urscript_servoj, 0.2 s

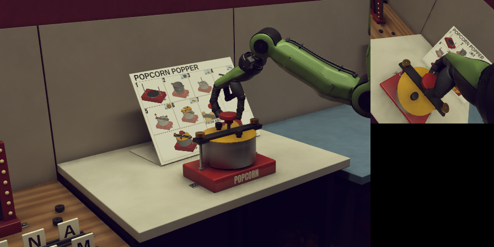R joints 7 7 114 -84 11, 507 -205 181, 2 -1 -100, 99 -17 2, 45, tips 15 14 124, 25 74 125, 6 74 125, -10 44 55. Torso joints 892. Base. Camera 21 966 528, 45 -85 -28, -89 -45 -5
servoj([0.1193, 0.1245, 1.9943, -1.4617, 0.1956])
rq_move(135)
set_thumb([0.015, 0.014, 0.124])
set_index([0.025, 0.074, 0.125])
set_middle([0.006, 0.074, 0.125])
set_ring([-0.010, 0.044, 0.055])
set_torso([0.892])
set_base([0.000, 0.000, 0.0000])

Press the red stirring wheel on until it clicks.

servoj([0.1185, 0.1240, 1.9965, -1.4629, 0.1952])
rq_move(136)
set_thumb([0.014, 0.014, 0.124])
set_index([0.024, 0.076, 0.125])
set_middle([0.006, 0.076, 0.125])
set_ring([-0.010, 0.044, 0.056])
set_base([0.000, 0.000, -0.0001])
